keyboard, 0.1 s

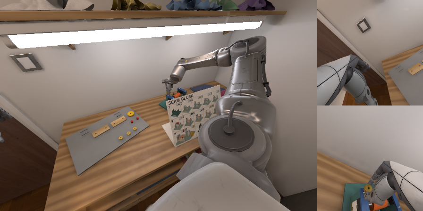R 76 493 729, 0 100 3, -21 -3 98, 10, tips 15 31 134, 17 67 135, 7 48 68, -11 47 60. L -512 292 225, 0 100 0, 70 0 -72, 104, tips 9 10 133, 25 -112 135, 6 -113 135, -11 -113 131. Base. Head -44 41. Camera 653, 0 66 75, 100 0 0

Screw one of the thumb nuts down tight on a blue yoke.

R> a1 s1 x9
